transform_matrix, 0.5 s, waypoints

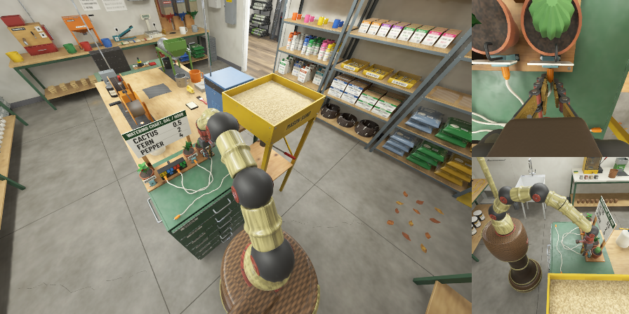R 734 -186 53, -1 0 -100, 6 -100 0, 11. Base. Camera 40 140 907, 50 -41 -76, -63 -77 0
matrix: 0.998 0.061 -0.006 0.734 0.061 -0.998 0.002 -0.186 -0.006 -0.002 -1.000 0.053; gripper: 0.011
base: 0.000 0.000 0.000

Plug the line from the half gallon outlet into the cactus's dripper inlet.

matrix: 0.998 0.053 0.025 0.749 0.053 -0.999 -0.003 -0.187 0.025 0.004 -1.000 0.058; gripper: 0.001
